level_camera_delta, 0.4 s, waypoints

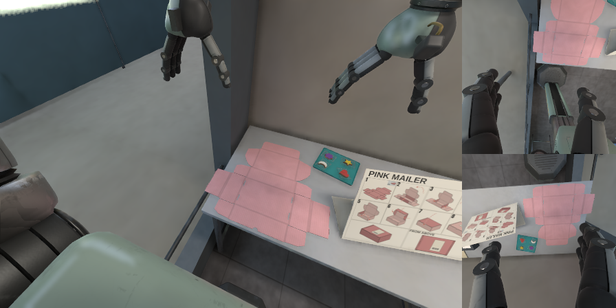R 297 190 333, 0 100 0, -93 1 38, 126, tips 0 -75 145, 23 74 147, 0 74 147, -23 74 147. L -80 185 426, 0 100 0, 93 0 -38, 126, tips 0 76 145, 23 -74 147, 0 -74 147, -23 -74 147. Base. Head 22 47. Camera 744, 0 74 68, 100 0 0

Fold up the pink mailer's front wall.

R504501500500500501500 L504500500500500501500 B501498499
